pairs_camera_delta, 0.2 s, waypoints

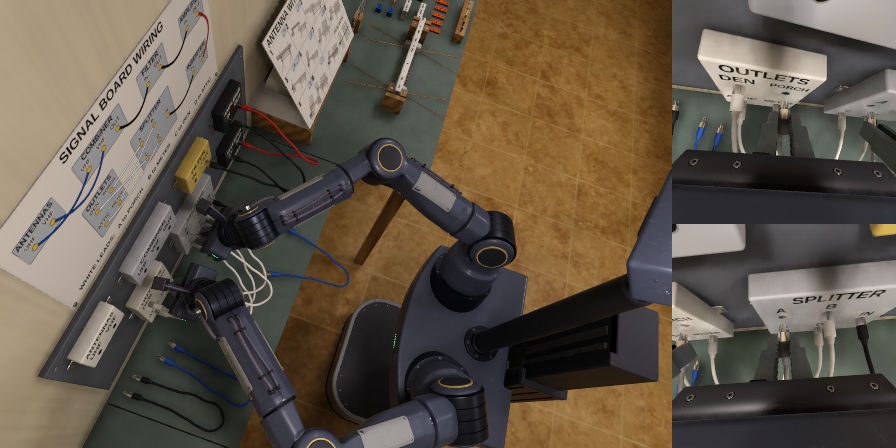R -310 32 1031, -69 11 71, 31 -85 43, 13. L -351 138 977, -63 -1 78, 34 -91 26, 13. Base. Camera 1985, 15 -40 -91

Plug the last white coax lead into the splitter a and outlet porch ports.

R: position x=-10 y=-4 z=+0 grip=-13 | L: position x=-11 y=-3 z=-1 rotation rx=+0.0 ry=-0.1 rz=+0.0 grip=-12 | base forward=+0 left=+0 turn_left=+0.0
